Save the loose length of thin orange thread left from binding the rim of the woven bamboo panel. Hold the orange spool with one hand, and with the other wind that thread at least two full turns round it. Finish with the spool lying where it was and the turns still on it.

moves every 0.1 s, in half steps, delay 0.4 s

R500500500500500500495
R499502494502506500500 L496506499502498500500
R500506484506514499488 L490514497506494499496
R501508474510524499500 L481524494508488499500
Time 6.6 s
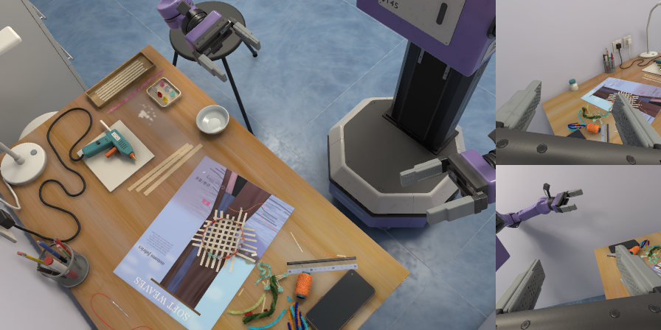C561 R473707423569507428428512432094e473665527 L548699336404507473479544587094e681703376

R502512464514532498492 L475532493512482499500
R501514458516536496500 L471538492514480496500
R499516456518540496492 L467540492516478496495
R499516456518540498500 L465544492516476496500
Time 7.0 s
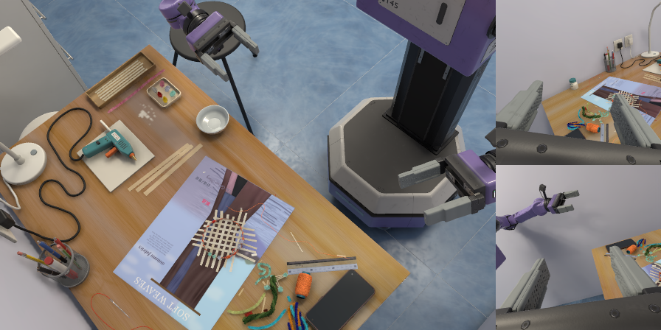C561 R472707421565508425425514436081e473665528 L547701335405508471477542588090e680704375

R499518458518542498492 L465544492516476498497e458502457
R500516464516536498500 L471540493514478498500e462486456
R499512472512530499500 L477532495510482499500
R497510478510522499500 L490528487507484495500e479444462
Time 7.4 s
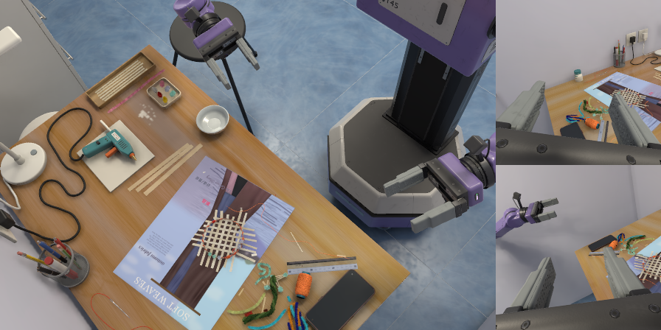C561 R473710414548515414413521455065e475662529 L542707334409512461467535588085e675712371

R500508482508520499500 L498524482507484495500e476360449
R500508480508520499493 L489524491508486497500e446292440
R499514474512526499500 L472528501510486499497e408292441
R498520466516532496493 L459536507514486500495e385344452
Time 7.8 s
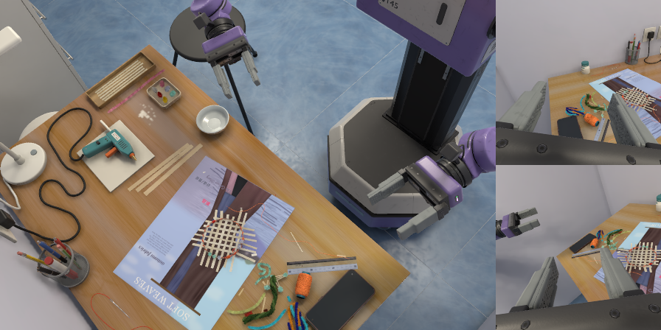C561 R472713408530522407406525476057e476660530 L537714333415517451456529585082e668712364

R500524466518532496500 L458538503516484500500e387402464
R506524467518530496500 L468538498514482498500e402440474
R503524471520530496495 L471538497514480498497
R497528472522532495500 L471542495514478496500
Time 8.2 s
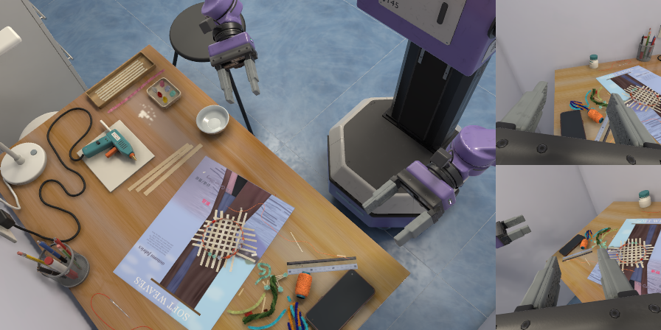C561 R472714404517527405404526490043e476661530 L535719331420521444449526582077e660684355

R492532469524536495495 L467544494516478496500
R496536464524536495500 L467546492518476496500
R499540462525536493497 L467548492518476498495
R503546461527534491500 L469548494516476498500
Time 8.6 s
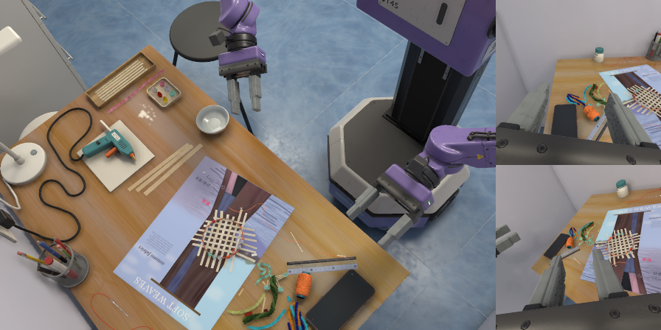C561 R473719397501538408405529511038e471675530 L529726330427526437440519578074e642670349

R506552463529530490500e492486404 L467546496516476498497
R506556465531528490500 L467546496516476496500
R506560467533526488500 L467546496518476496500
R508564469535526486500 L467548496518476496500
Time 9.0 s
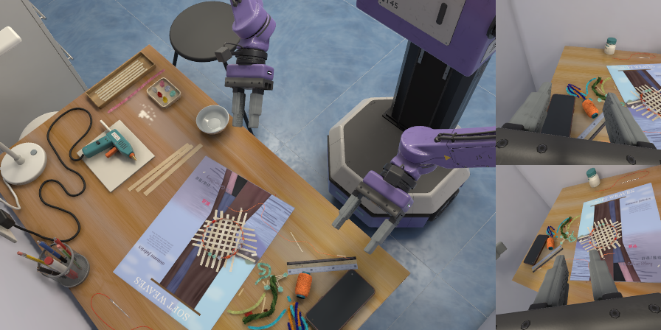C561 R472726391484552416411529535030e467680520 L523734329437535431430512570069e625667347

R508566469535524486500 L469548496518476498495
R508566469535522486500 L467548496516476498500
R508566469535522486500 L467546496516476496497
R508566471535522486500 L467546496516476496500
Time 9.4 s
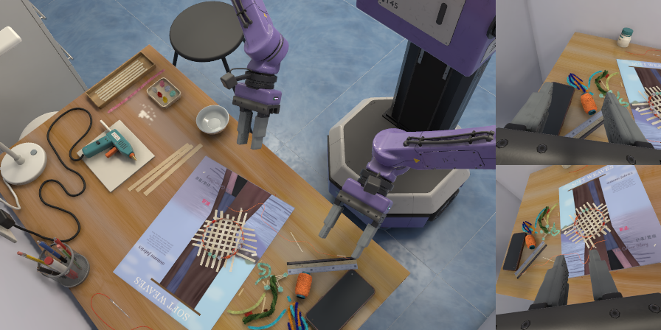C561 R473736385475568431421526555030e466677504 L517742328448543426420507560066e611668347

R510566471535522486500 L467546496518478496500
R510566471534522484500 L469546498518478498500
R512566470534522484500 L469544498516478498496
R512564470535522486500 L474540499514480498500
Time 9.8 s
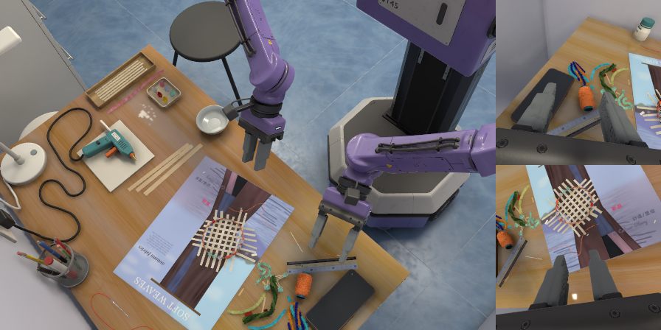C561 R474748379474583451432520570030e469676486 L511751327461551424412504548058e599673348

R511556472531520486500 L476534499512482499500
R509546479525516489500 L480528498510486499500
R506530485517510492500 L486520500508490499500
R503516494510506497500 L492512501
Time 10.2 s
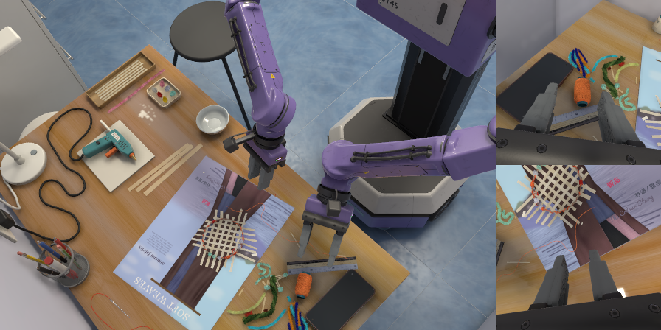C561 R476760374477594473444510582030e476680470 L505759326472559424406501535054e590679351

hold
hold
R500500500
hold
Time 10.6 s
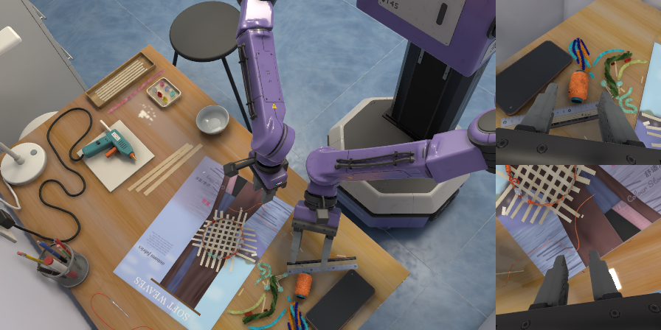C561 R478767371482598489452501588030e484687457 L502764326479564426404500527054e584684353

R494504497500500500492 L500502496500500500497
R481510492 L497510490
R468520484500502500488 L496518484500500500497
R457528479500504500500 L493526479
R459532479 L491526479
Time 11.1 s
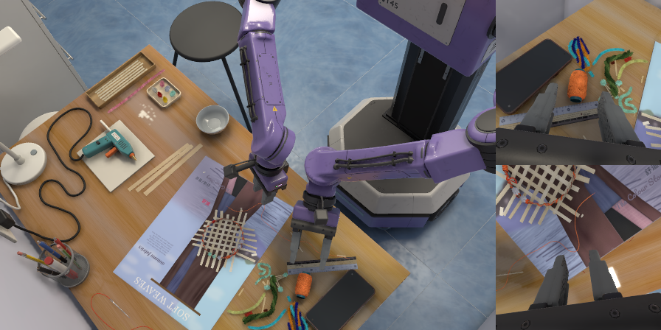C561 R478768370482598490452500588030e485688456 L502764326479564426404500527054e583684353

R470532486498504500500 L494524481
R485526494 L495516489
L497508494
R498504500
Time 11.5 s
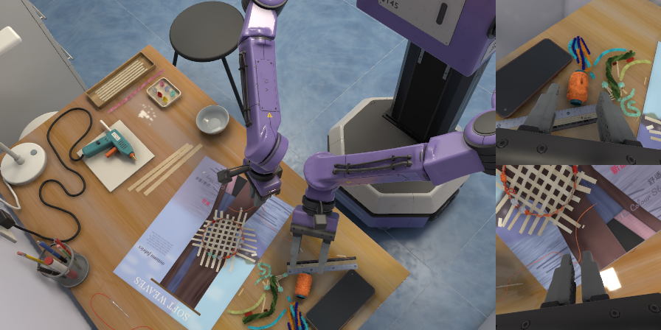C561 R473771368482598491453500588014e488692453 L501766324479564426404500527050e583687353

hold
hold
hold
R500502500
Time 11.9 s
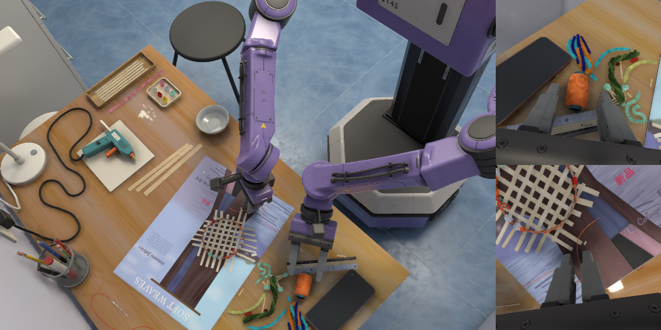C561 R469775366482598490455500589014e490696451 L500770321479564426404500527050e582690354

R500504500
hold
R500504500
R500506500
R500506500
R502506500
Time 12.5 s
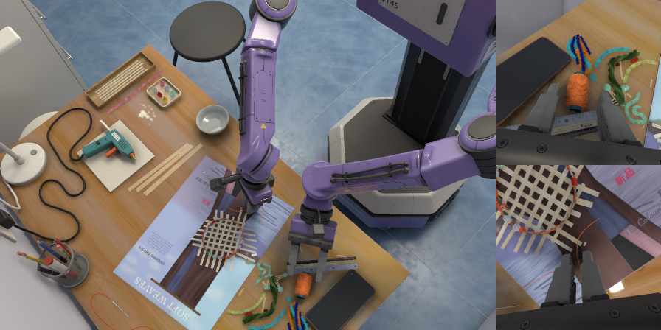C561 R469776366482598490455500589014e490697451 L500770321479564426404500527050e582690354

R502504500
R500504500
R500506500
R500508500
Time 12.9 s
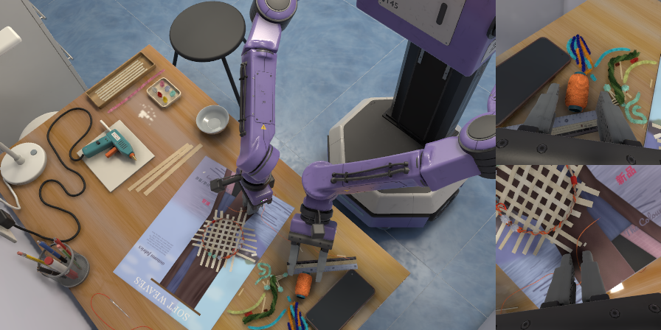C561 R469777366482598490455500589014e491697451 L500770321479564426404500527050e582690354

R500500500
hold
hold
hold
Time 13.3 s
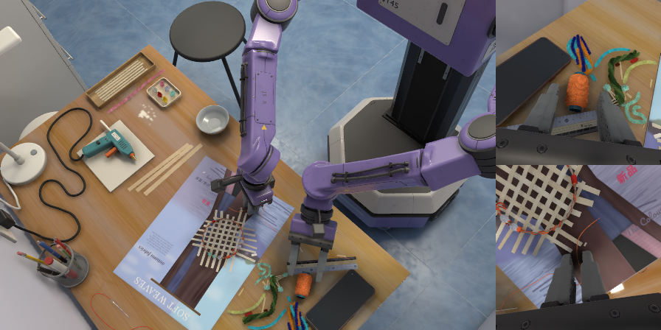C561 R469777366481598490455500589014e491698451 L500770321479564426404500527050e582690354

hold
hold
R500504500 L499510494
R500508500 L497520488
L496528484
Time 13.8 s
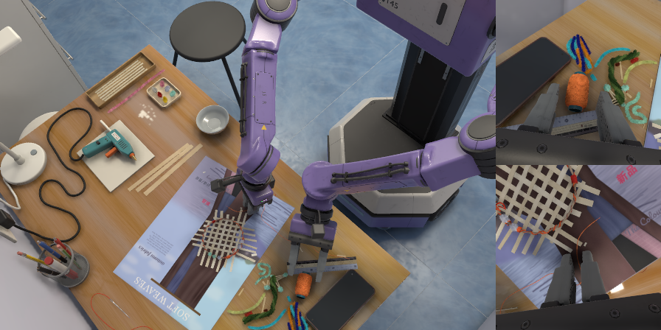C561 R469777366482598490455500589014e491697451 L500770321479564426404500527050e582690354

L494528485
L497522490
hold
L500504498
hold
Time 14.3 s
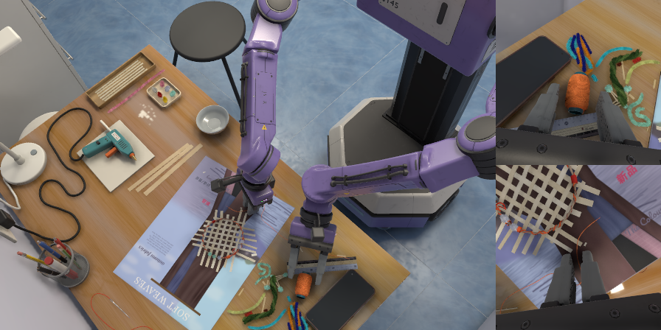C561 R469777366481598490455500589014e491698451 L500772320479564426404500527050e581692354

R500508500500500500486 L500500498500500500460
L498500498500500500460
L498500500500500500464
hold
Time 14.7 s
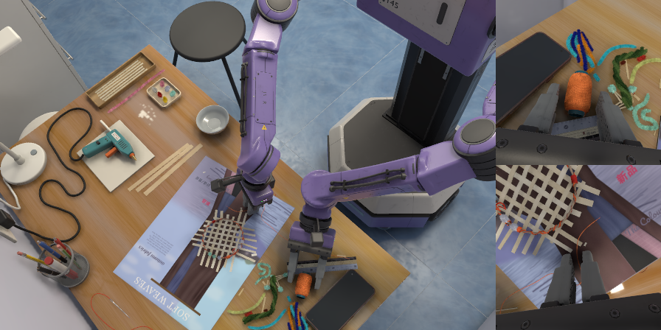C561 R469777366481598490455500589014e491698451 L499775318479564426404500527050e581694355

hold
hold
R500506500 L500498498
R500490500 L500488498
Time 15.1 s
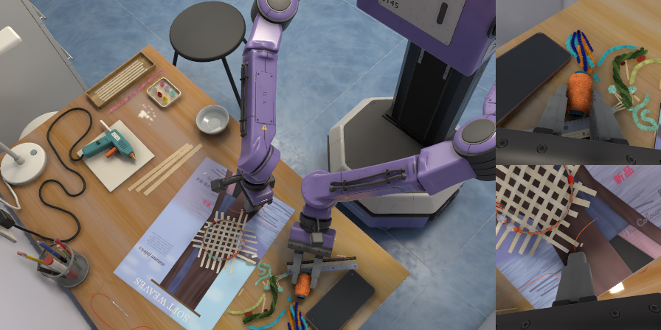C561 R469777366481598490455500589000e491698451 L499775318479564426404500527031e581694355

R500470502 L500476498
R505448507 L500464500
R510434513500498500500 L500458502
R512436517 L500458502
R512444515 L500466500
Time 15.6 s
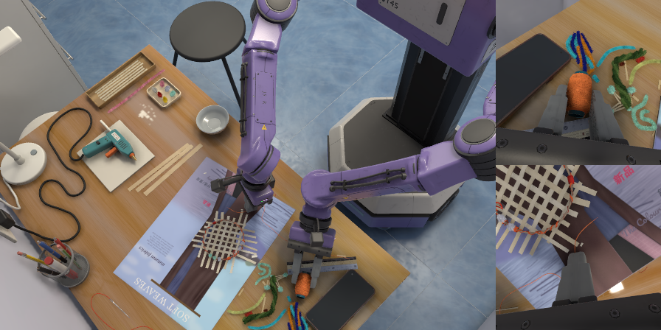C561 R469777366482598490455500589000e491697451 L499774318479564426404500527031e581693355

R509466509502500500500 L500478500
R504482503
R502496502
hold
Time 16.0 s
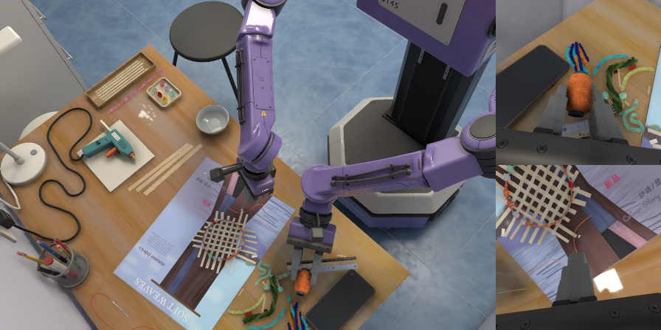C561 R471766368481598490454500589000e487690454 L499767318479564426404500527031e582689354

hold
R497522494503496496513
R493544489505492489500
R492564483508488485500
R490568483506488485500
